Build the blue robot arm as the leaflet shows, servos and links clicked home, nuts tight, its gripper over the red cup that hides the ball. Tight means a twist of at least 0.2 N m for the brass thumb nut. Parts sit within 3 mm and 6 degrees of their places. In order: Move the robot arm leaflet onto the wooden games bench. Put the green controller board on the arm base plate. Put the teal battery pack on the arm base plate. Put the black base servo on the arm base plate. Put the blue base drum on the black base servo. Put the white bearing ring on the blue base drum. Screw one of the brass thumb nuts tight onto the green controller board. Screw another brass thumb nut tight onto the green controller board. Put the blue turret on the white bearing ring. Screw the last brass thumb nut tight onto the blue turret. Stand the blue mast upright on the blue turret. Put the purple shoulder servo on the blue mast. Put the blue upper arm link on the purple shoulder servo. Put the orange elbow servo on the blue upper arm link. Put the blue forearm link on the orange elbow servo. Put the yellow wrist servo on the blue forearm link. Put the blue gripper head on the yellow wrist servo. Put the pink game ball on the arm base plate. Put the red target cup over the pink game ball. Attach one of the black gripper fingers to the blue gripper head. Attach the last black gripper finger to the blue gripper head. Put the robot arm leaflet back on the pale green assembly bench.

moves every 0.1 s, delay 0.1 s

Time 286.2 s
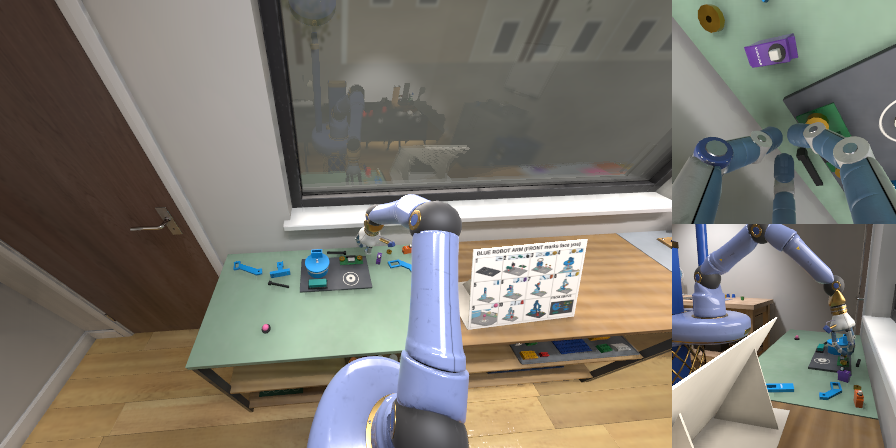C541 R533683418498596529415514449014t500490647i512505648m481511650e547576335

hold
hold
hold
hold
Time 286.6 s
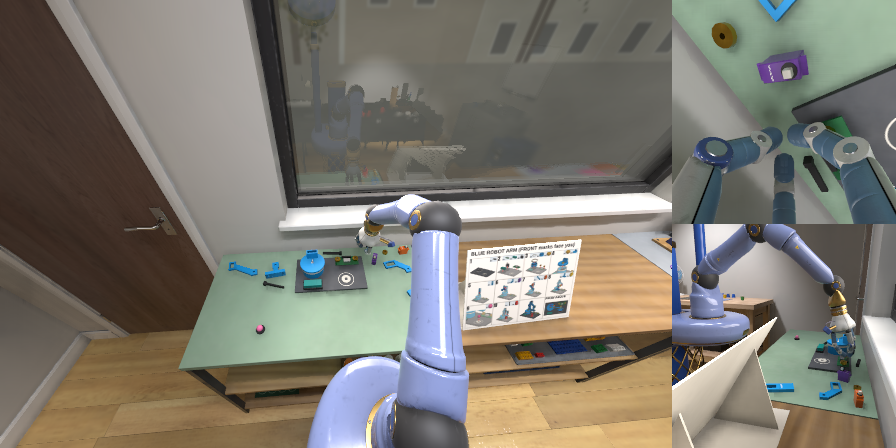C541 R533683418498596529415514449014t500490647i512505648m481511650e549576335

R514500504500504502500t500498500i499501499m508495497
R527501508499509504500t500492500i504504499m504498497
R538502511498513507500m502499497
R541504512498516508500
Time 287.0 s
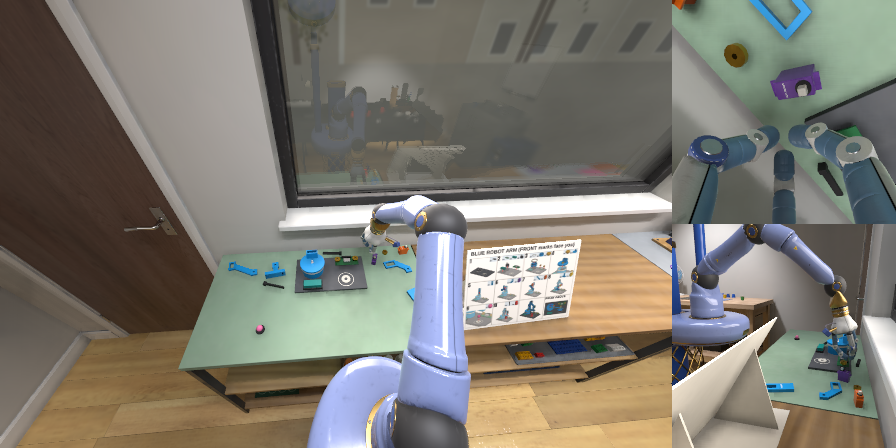C541 R541683421497596529411510456015t500485647i513507647m486508647e552578335

R537507512498515507500i502501500
R528510511499511505500
R516513508
R505514505500501501500
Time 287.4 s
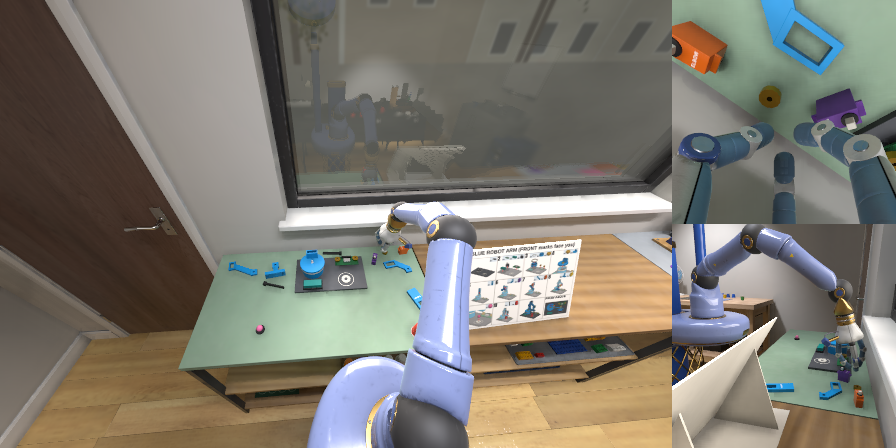C541 R555687425493596527403500474020t500482647i515509647m485509647e561586337

R500509503
hold
hold
hold
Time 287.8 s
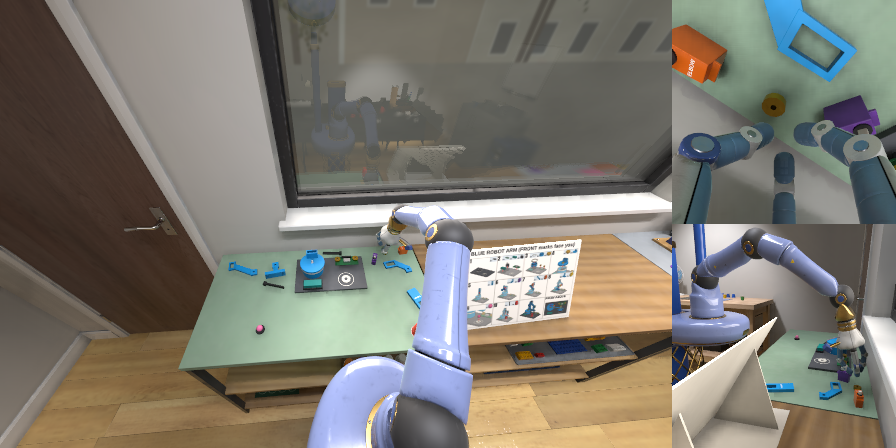C541 R555690426492596527403500474020t500482647i515509647m485509647e562590338

Rt500494499i501501500m499500500
Rt500495499
Rt500494499
Rt500492501
Rt500491501
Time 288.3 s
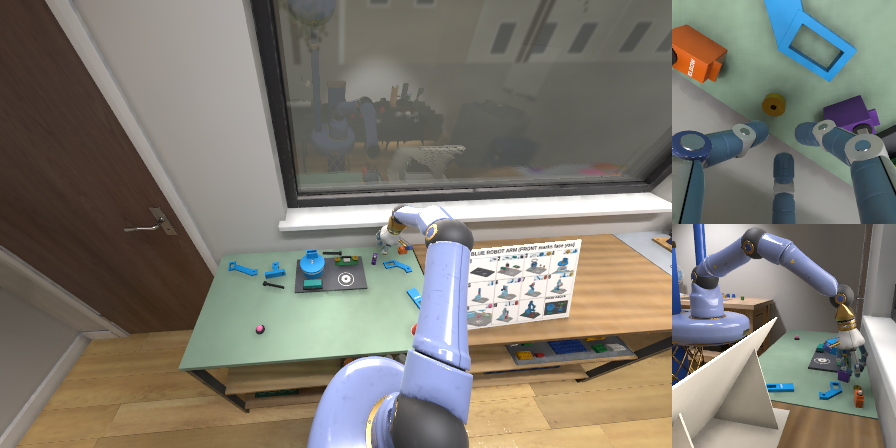C541 R555690426493596527403500474025t500476646i516510647m484509647e562590338

Rt500491501
Rt500491500
Rt500491500
hold
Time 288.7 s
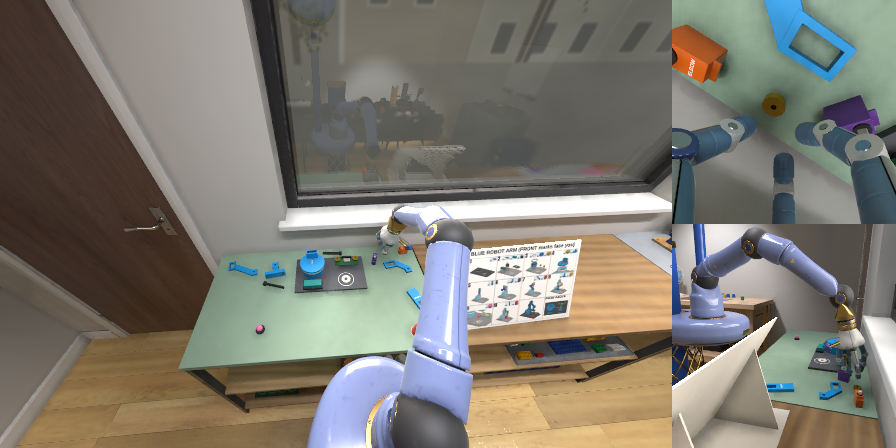C541 R555690426493596527403500474032t500465647i516510647m484509647e562590338

hold
hold
hold
R500510500
R501520501
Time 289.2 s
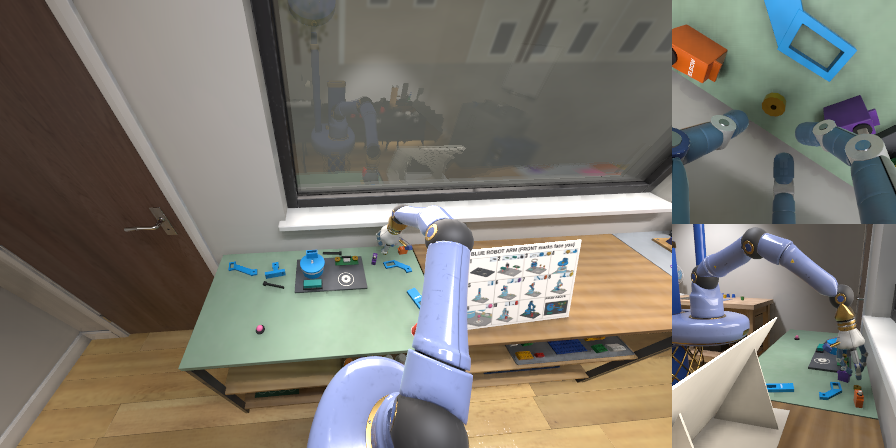C541 R555690426493596527403500474036t500459647i516510647m484509647e562590338

R501523503
R500521504
R499516503
R500512503
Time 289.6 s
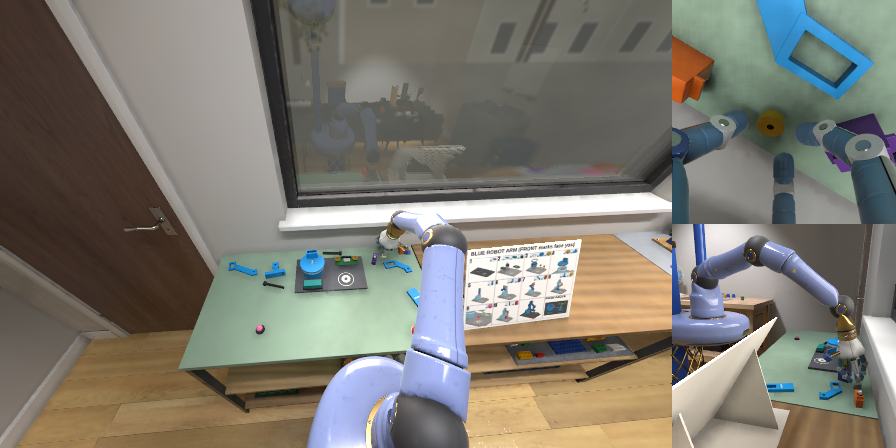C541 R555699427492596526403500474037t500459647i516510647m484509647e562597341

R500506501
hold
Ri502500501
Ri504500502
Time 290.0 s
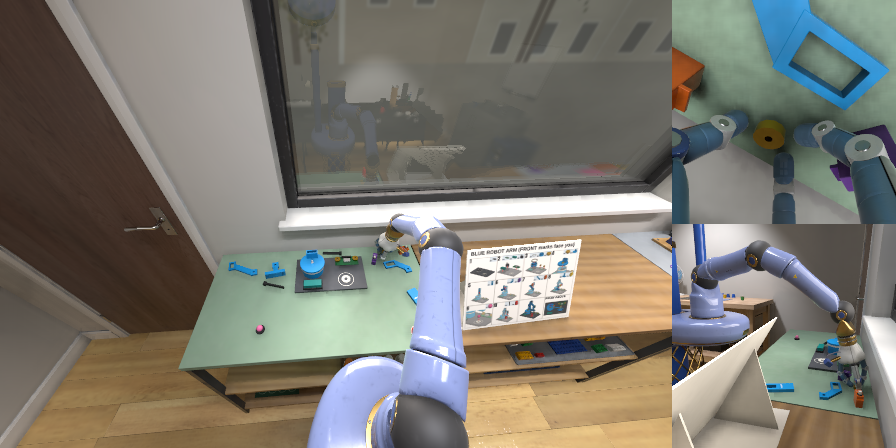C541 R555702428493596527403500474036t500459647i515509646m484509647e562600342

Rt500508500i502500501m504498500
Rt500505502i497497501
Rt500505502m505497500
Rt500506501i497498500m506497498
Rt500509500m506497498
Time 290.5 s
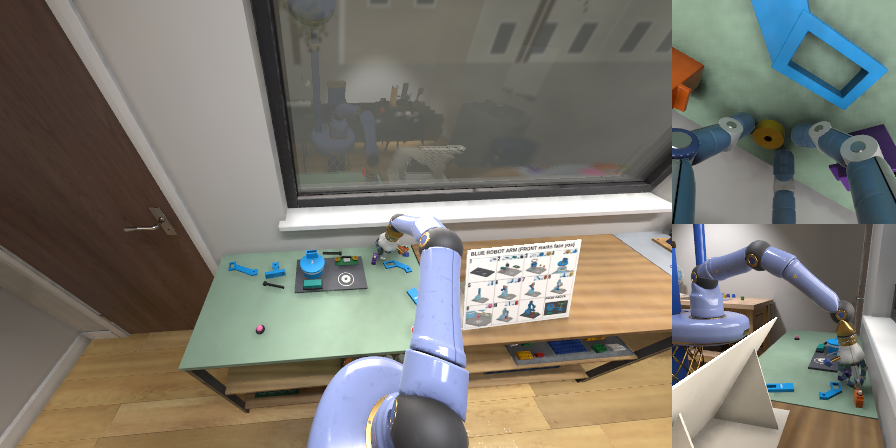C541 R555702428493596527403500474027t500465648i513507647m487507647e562600342

Rt500509499i499499500m506497497
Rt500510498i499499500m506496497
Rt500510498
Ri499499500m503494498
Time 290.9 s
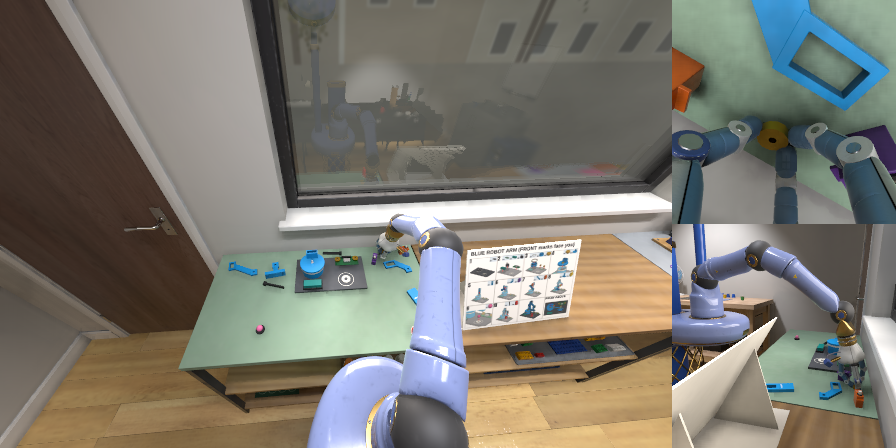C541 R555702428493596527403500474018t500472649i511506646m493507645e562600342

Rt500508498i498499500
Ri498498500m502493498
hold
hold
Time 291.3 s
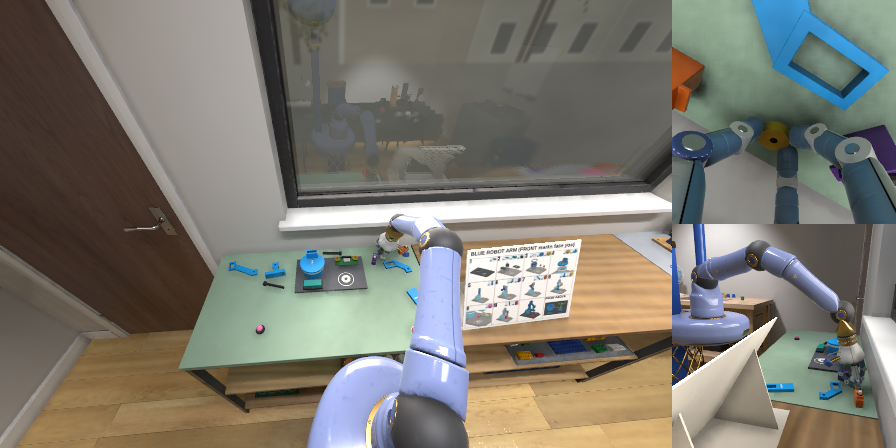C541 R555702428493596527403500474018t500473649i511506647m493508646e562600342

Rt500511497
Rt500512497
Rt500513496
Rt500515494
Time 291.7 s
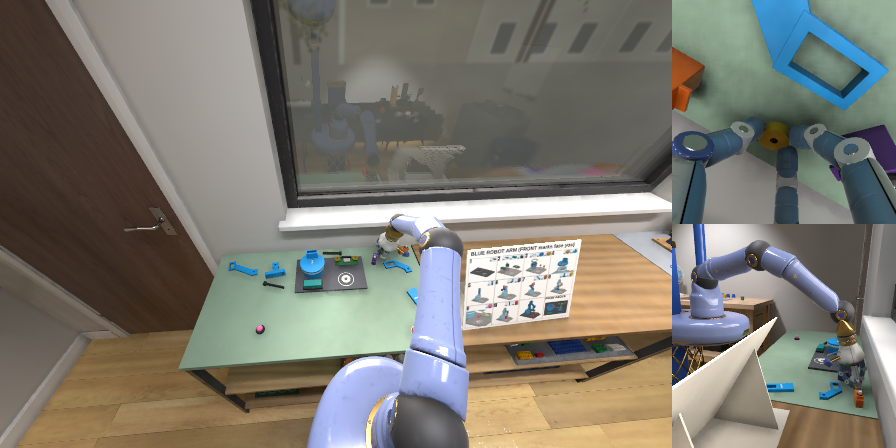C541 R555702428493596527403500474017t500473649i510506647m492508646e562600342

hold
Rt500515494
hold
hold
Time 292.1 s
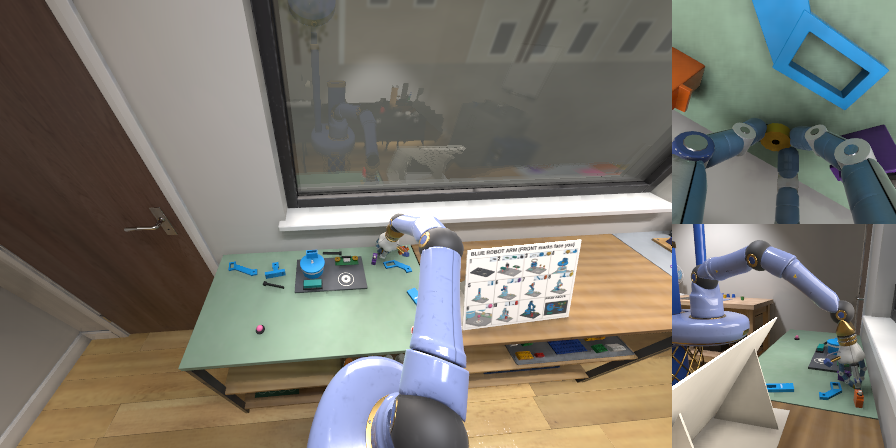C541 R555702428493596527403500474017t500475648i510508647m492509646e562600342

hold
R502491495
R504482488
R510477477
R514478468500500501500t500509498
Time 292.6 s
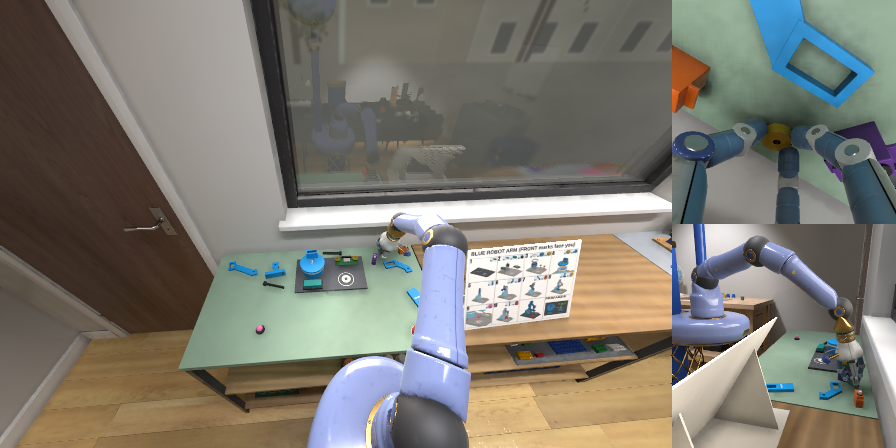C541 R556698426493596527403500474018t500476648i511508648m492510646e563595340

R517484462499500502500
R519490460499500502500
R518498462t500512497
R515504467t500514495
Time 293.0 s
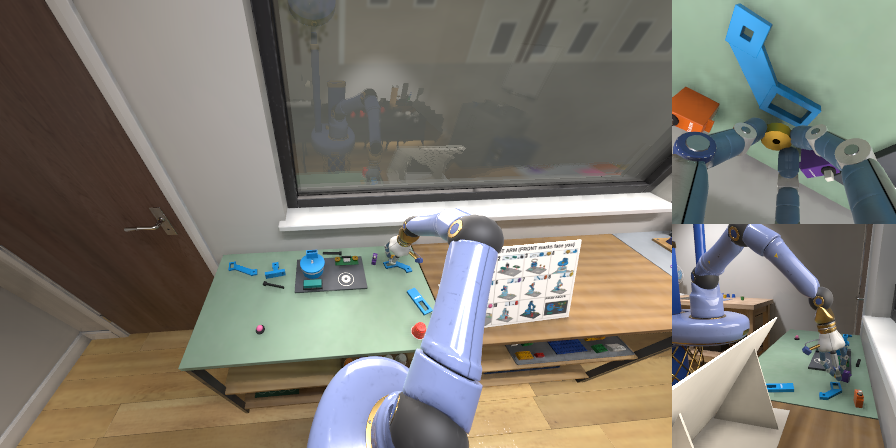C541 R563691410491596527403498474018t500475649i511508648m492509646e571580330

R513507472499500501500t500515494
R510508478
R507509485
R503509492
